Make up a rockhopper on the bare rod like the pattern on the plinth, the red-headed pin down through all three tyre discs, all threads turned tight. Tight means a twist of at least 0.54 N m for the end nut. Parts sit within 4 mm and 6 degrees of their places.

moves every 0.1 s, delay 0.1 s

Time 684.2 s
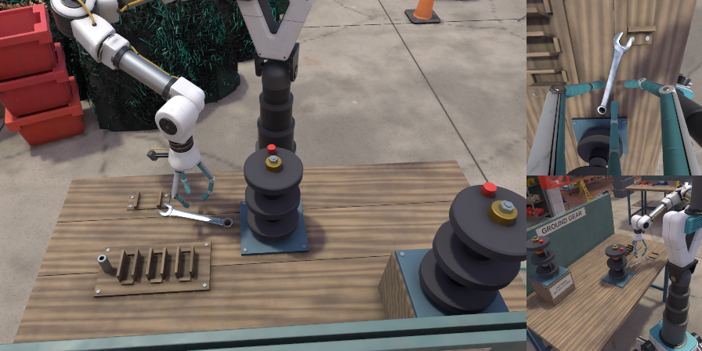C547 R443722438500600500544500590044t500471700i525514700m476514700e382610494

R497505501500489500500
hold
hold
hold
R501504501
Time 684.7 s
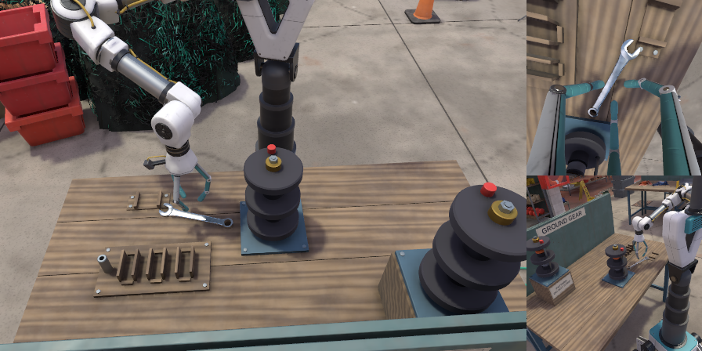C547 R441725438500600500527500596044t500471700i525514700m476514700e381611494

R501510501500499500500
R501520500
R501527500
R501529500500499501500
R501526501
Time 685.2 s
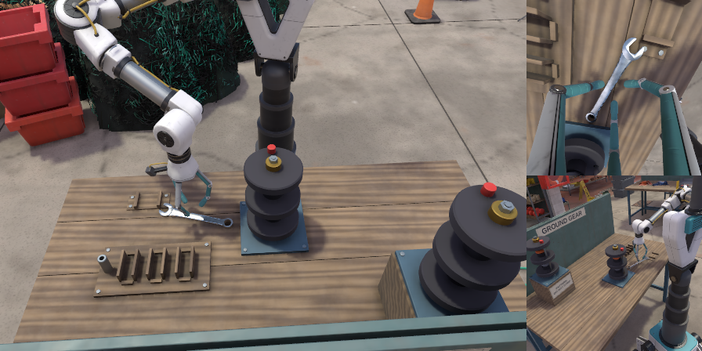C547 R441734438500600500526500597044t500471700i525514700m476514700e383616493

R501518500
R501511501
R501505500
hold
hold
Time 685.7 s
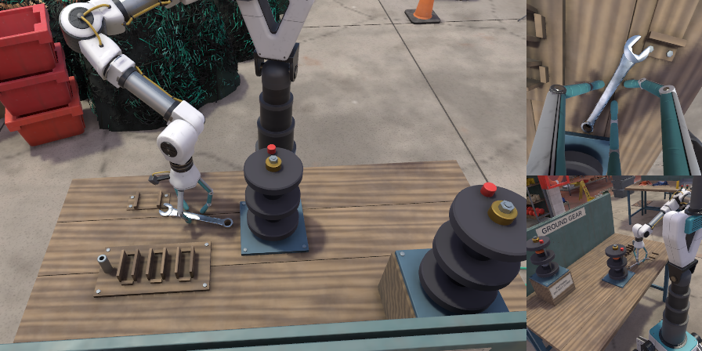C547 R441740438500600500525500597044t500471700i525514700m476514700e384620492

hold
Rt500504500i497499500m503498500
Rt500506500i495498500m505497500
hold
Rt500506500i496497500m505497500
Rt500506500i496497500m505497500
